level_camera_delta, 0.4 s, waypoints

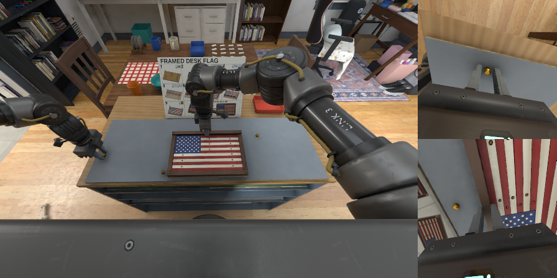R -10 575 431, 6 100 2, 2 2 -100, 17. L -488 611 325, 0 100 0, -2 0 100, 26. Base. Head 0 56. Camera 637, 0 83 56, 100 0 0

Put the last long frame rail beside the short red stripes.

R501504500499500500483 L500500500 B500500500
